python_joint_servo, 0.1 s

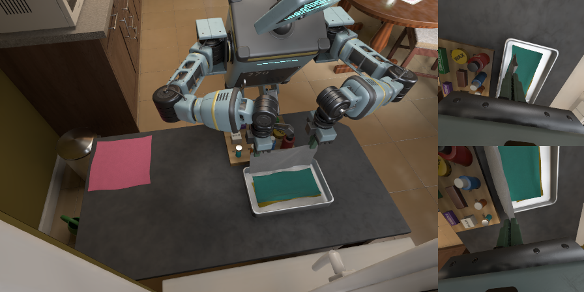R joints 125 35 -79 104 -87 101 -21, 506 -152 191, 0 -1 -100, 100 -1 0, 3. L joints 125 20 -79 97 92 -100 -14, 505 53 191, 1 0 -100, 100 0 1, 3. Torso joints 295. Base. Camera 977 -348 925, -58 8 -81, 15 99 -1
right.servo_j([2.184, 0.618, -1.386, 1.816, -1.511, 1.765, -0.360])
right.gripper.move(0.003)
left.servo_j([2.183, 0.354, -1.387, 1.684, 1.603, -1.754, -0.241])
left.gripper.move(0.003)
torso.move(0.295)
base.move(0.000, 0.000, 0.000)

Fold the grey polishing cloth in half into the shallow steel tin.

right.servo_j([2.183, 0.619, -1.386, 1.817, -1.511, 1.765, -0.361])
left.servo_j([2.183, 0.353, -1.387, 1.684, 1.603, -1.754, -0.239])
base.move(0.000, 0.011, 0.000)
